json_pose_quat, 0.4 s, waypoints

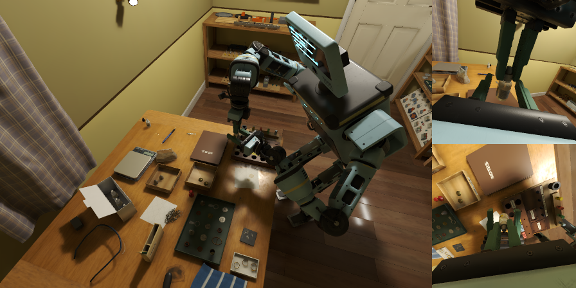R 547 14 207, 0 0 -100, -65 -76 0, 15. L 556 2 176, 58 -81 0, -81 -58 -2, 50. Base. Camera 806 665 843, -17 -67 -72, -97 25 0
{"right": {"position": [0.547, 0.014, 0.207], "rotation": [0.001, 0.937, -0.349, 0.000], "gripper": 0.015}, "left": {"position": [0.556, 0.002, 0.176], "rotation": [0.318, 0.627, -0.330, 0.630], "gripper": 0.050}, "base": [0.000, 0.000, 0.000]}

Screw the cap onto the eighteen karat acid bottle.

{"right": {"position": [0.546, 0.010, 0.207], "gripper": 0.000}, "left": {"position": [0.531, 0.039, 0.175], "rotation": [0.313, 0.638, -0.330, 0.622]}}
